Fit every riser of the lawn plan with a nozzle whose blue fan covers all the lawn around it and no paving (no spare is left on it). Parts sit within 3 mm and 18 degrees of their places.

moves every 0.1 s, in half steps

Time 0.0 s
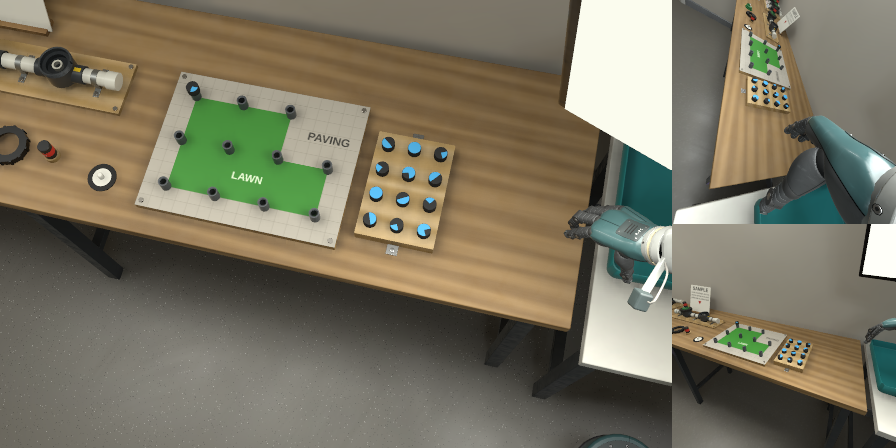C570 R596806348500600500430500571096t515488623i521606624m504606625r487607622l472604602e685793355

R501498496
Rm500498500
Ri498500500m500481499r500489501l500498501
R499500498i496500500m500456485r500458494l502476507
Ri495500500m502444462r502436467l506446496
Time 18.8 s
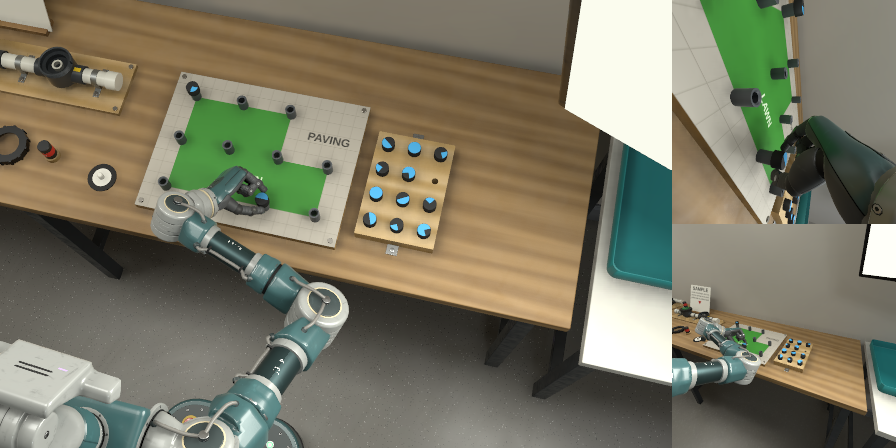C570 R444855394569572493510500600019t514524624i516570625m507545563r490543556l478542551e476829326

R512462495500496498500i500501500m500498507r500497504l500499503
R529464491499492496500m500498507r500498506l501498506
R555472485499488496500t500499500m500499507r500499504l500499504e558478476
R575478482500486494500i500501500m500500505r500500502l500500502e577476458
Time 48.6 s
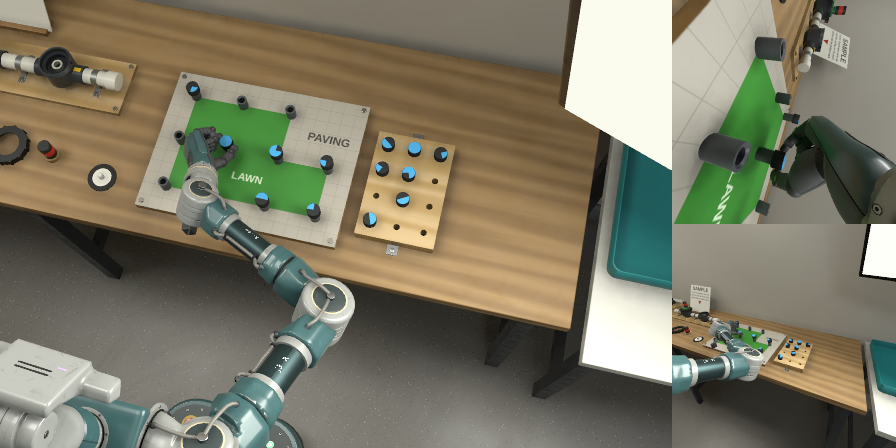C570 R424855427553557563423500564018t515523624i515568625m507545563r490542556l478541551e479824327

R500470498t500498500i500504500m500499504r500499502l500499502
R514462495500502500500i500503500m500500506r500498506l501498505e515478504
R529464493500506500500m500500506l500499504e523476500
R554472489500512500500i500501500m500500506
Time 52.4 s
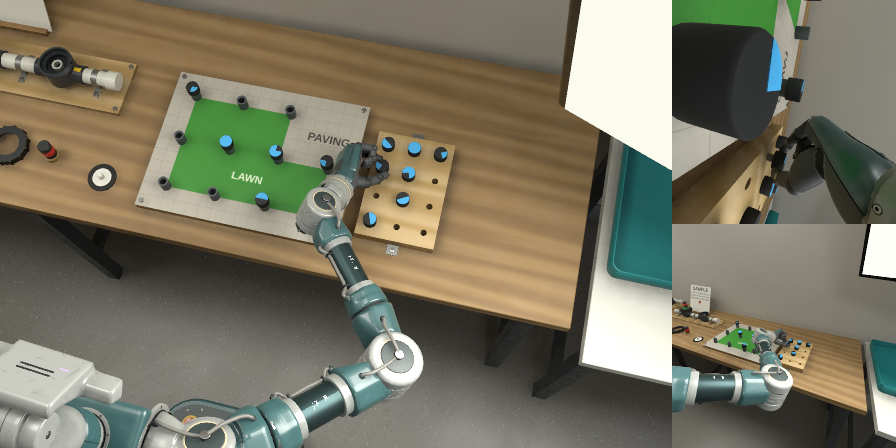C570 R506856412579556524471500596012t515527624i516564625m506544571r490540563l479540557e507818302

R484450506500498500500t501515496i502486496m500500497
R471450517500494500500m500500497r500500497l500500498
R450454533500488500500m500500497r500500497l500500498
R433460545500482500500t501514497m500500497l500500498e481484541
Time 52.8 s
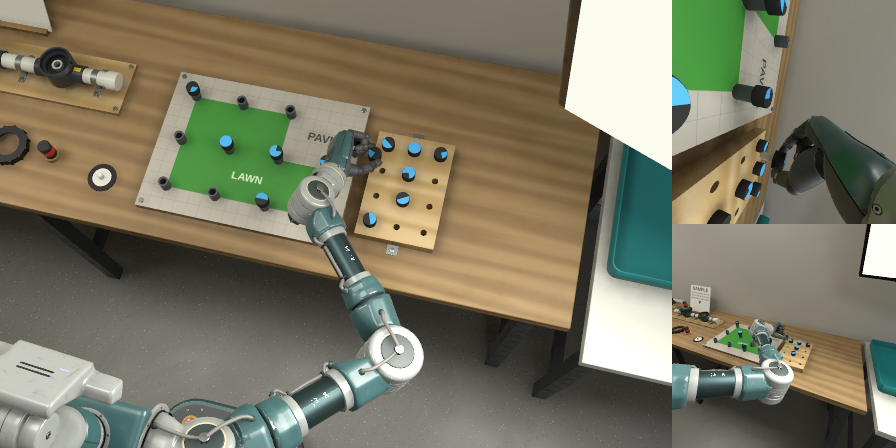C570 R501846416578556528467500594012t515527624i516564625m506544567r490540560l479540554e506815306

R418474553500478500500i501487496m500500497r500501497l500501498e471488548
R413484558500476500500t501513497m500500497l500501498e464494551
R408494561500474500500t501512497i501488497m500501498e458500551
R408498561502476500500t501511497i502490497m500501498r499501499l500501499e454500550
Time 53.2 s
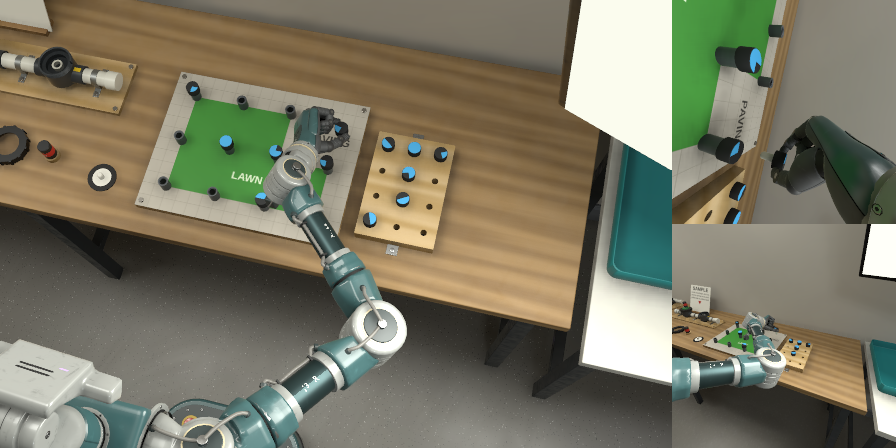C570 R483843429572556540451500587012t515527624i515564625m506544564r490541557l479541552e499814316

R408502559502476500500t501509498i502491498m500501499l500501499
R411506558500476500500t500508498i501492498r500502499
R420510554500478500500t500507498
R430516546500480500500m500500501r500501500
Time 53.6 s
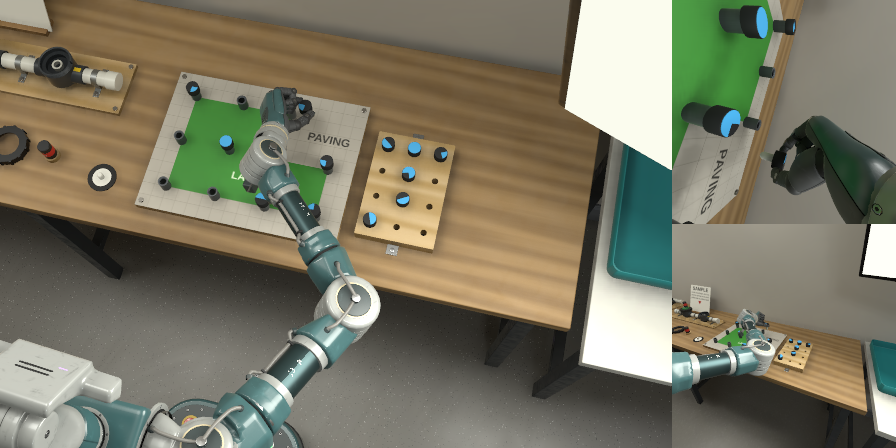C570 R465844442565556551438500578013t515527624i515565625m506545563r490543556l478542551e488813326

R448520532502484500500i501493498r500500501l500500501
R468516521502490500500t501509498i501491498
R485508509t501511498i502489497
R494502500t501513497i502487496r500500499l501500499
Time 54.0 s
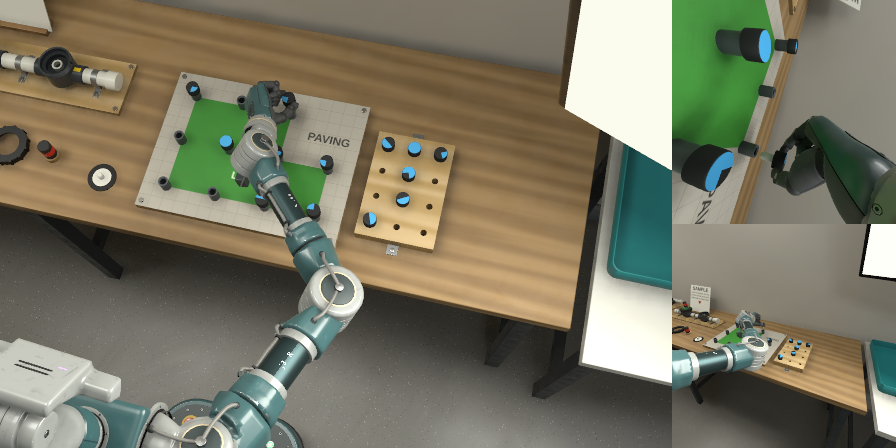C570 R458847447561556556432500573013t515527624i515565625m506545564r490542557l478542552e483814330

R497498497m500500499
Rt501511498i502488497r499501499
Ri502489497
hold
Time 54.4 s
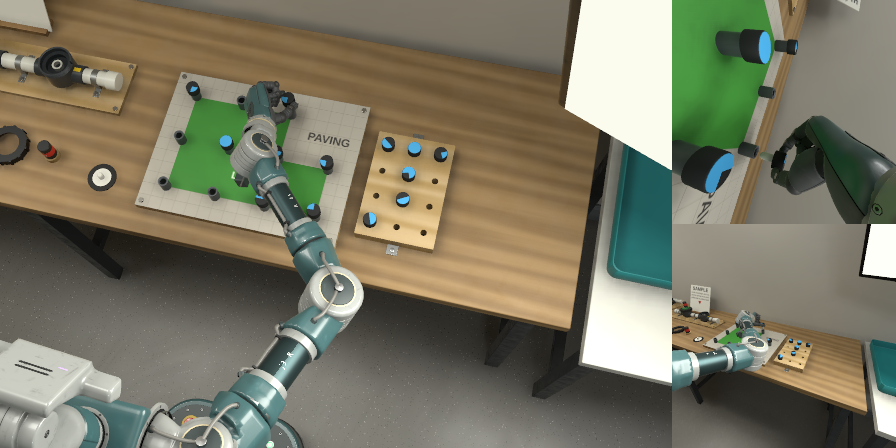C570 R457847447561556557432500573013t515527624i516564625m506545563r490543556l478542551e483815330

R499502498t501509498i501491498
R496508499t501508498i501492498
R496516499t501506498i500494498m500500501r500500501l500500501
R496522499t500505499i500494499m500500502r500499502l500499502
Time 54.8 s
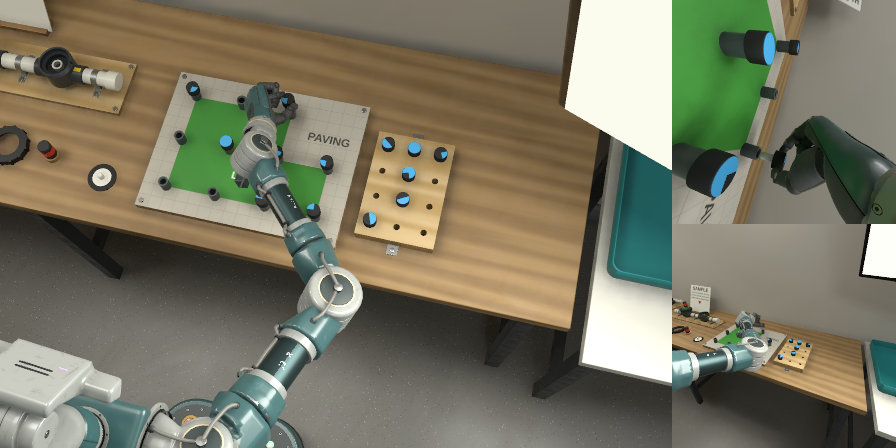C570 R457849447560556557432499573013t515527624i515565625m506545563r490543556l478542551e482815330

R499524498t500504499i500495499m500499503r500499503
R499524498t500509498i501491498l501499502
R499520498t501510498m500500501r500500499l501500500
R499518498t501508499m500501499
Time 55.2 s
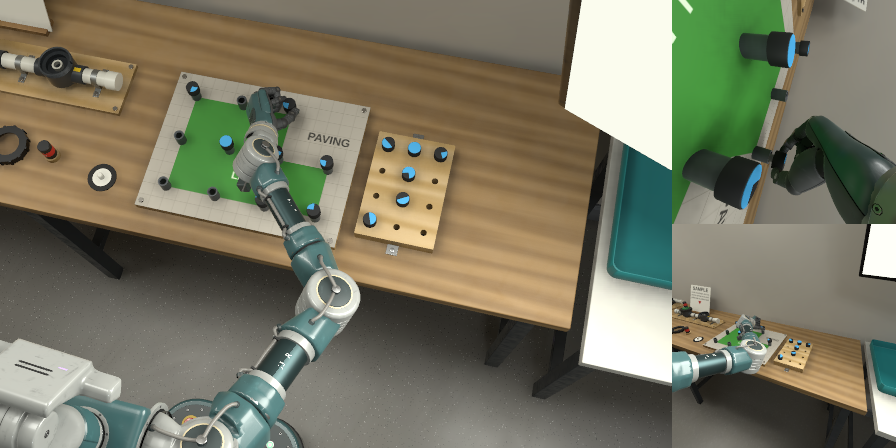C570 R457854447561556557432500573012t515527624i515565626m506544565r490542559l478541553e481818329

R498510500i501492498l500501499
Rt500506499i501493498
Rt500505499i501494499m500500501r500500501l500500501
Rt500504499i500496499m500499503r500499502
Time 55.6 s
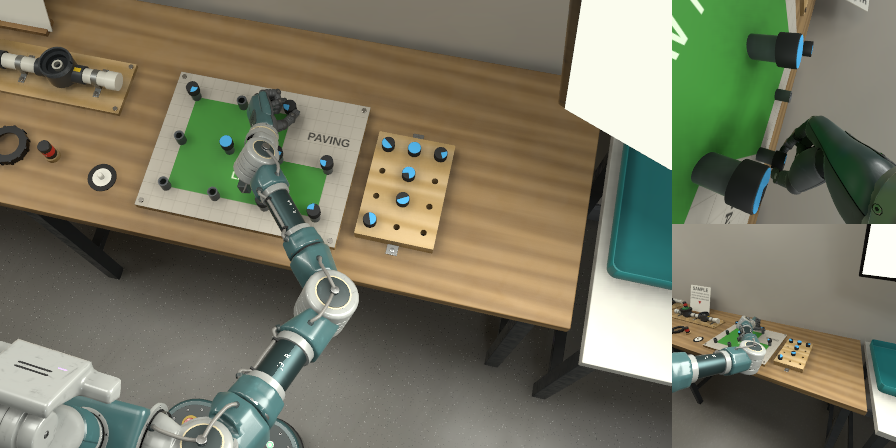C570 R457856447561556557432500573013t515526625i515565626m507545564r490542558l478541552e480819329

Rm500499504r500499503l501499502
Rt500502500i500498500m500500501r500500501l500500501
R499498498t500501500i500499500m500500498r500501498l500501499
Rt500499500i500501500m500501497r500500498l500500499
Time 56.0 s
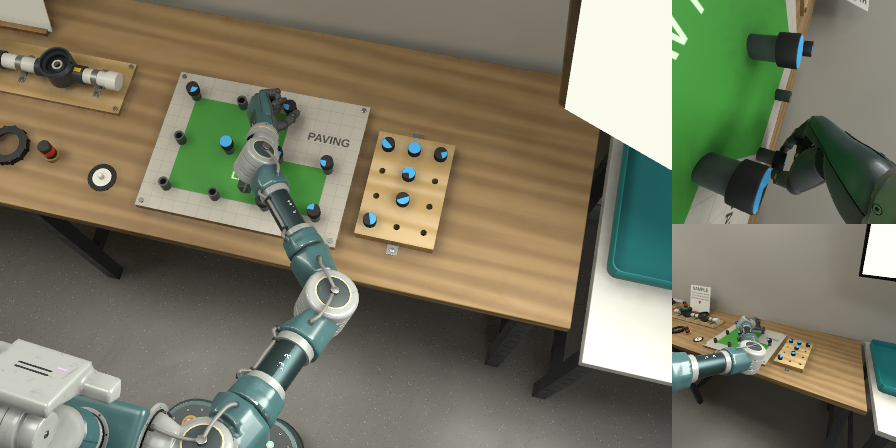C570 R457856447561556557432500573014t515526625i515566626m507544566r490542559l478541554e481819329

Rt500498500i500501500r500500498l500500499
R498498500t500498500i500502500
Rt500497500i500503500
R496488499t500496500i500506500m500499503r500500502l500500502
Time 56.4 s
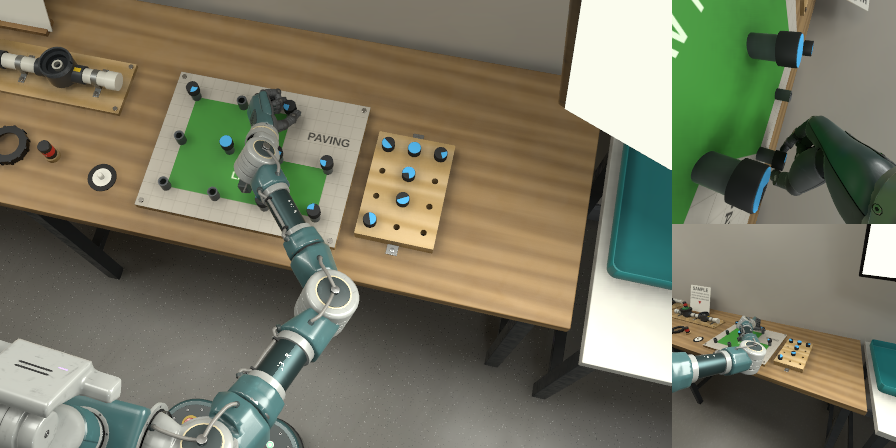C570 R458856447561556557432500573017t514524625i515568626m507544564r490542558l478541553e481819329

R497476497m500499505r500499504
R505464495500502498500t500499500m500499507l501498503
R519464490500508498500m500500506l501498503
R537466483500514500500m500500505r500500502l501500503e519486497
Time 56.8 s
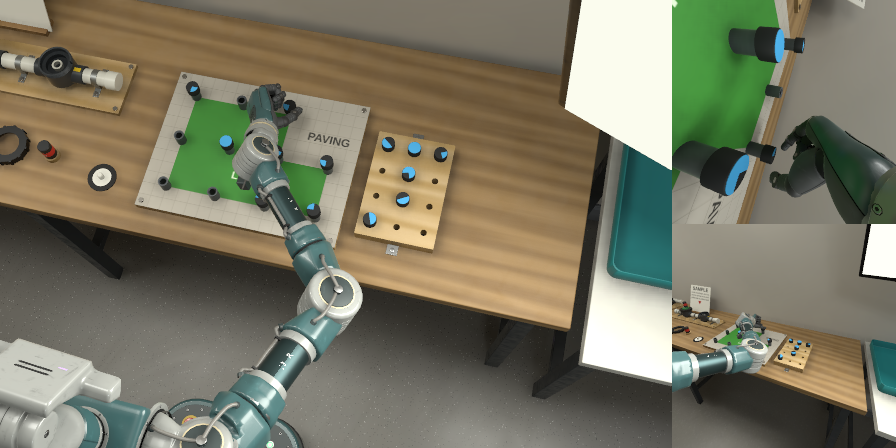C570 R459850446562555555434500575022t514521625i515573626m507543571r490541561l478539556e483816329

R558474476500522500500m500500502r500500502l500501503e525488490
R573482471500530500500m500500502r500500502l500500502e526490486
R585492466500534500500r500500502e523500483
R592496464500536500500r500500502
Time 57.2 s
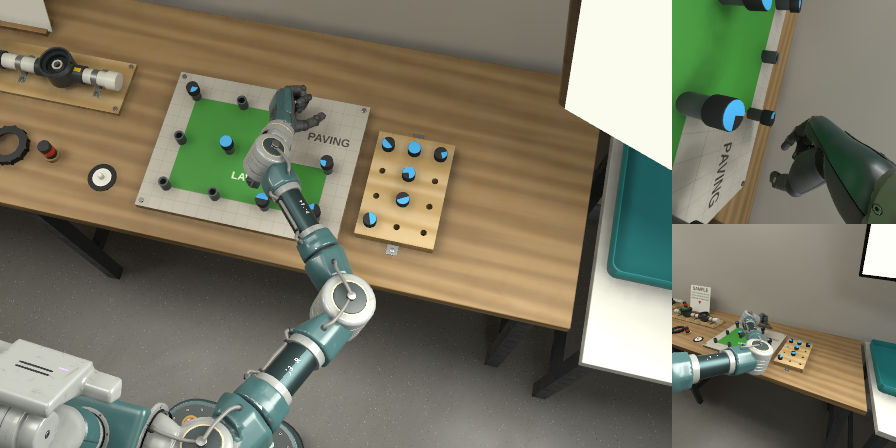C570 R474846441571556542449499586022t514521625i515573626m507543574r490541564l478539559e488815326

R592500464500538500500r500500502l501500501
R592502464500538498500l501500501
R594508464499538498500
R587516467498536500500
